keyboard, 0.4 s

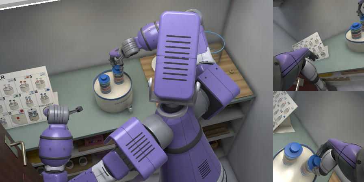R -131 1071 1024, 1 100 0, -67 1 74, 39, tips 15 20 124, 24 74 125, 7 74 125, -10 40 66. L -356 1027 657, -1 100 0, 60 0 -80, 96, tips 15 13 123, 21 -106 124, 4 -106 125, -13 -107 122. Base. Camera 1307, -2 78 63, 100 3 0

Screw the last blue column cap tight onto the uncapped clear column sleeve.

R> q33 x6 thumb 0 4 -1 index 0 -1 0
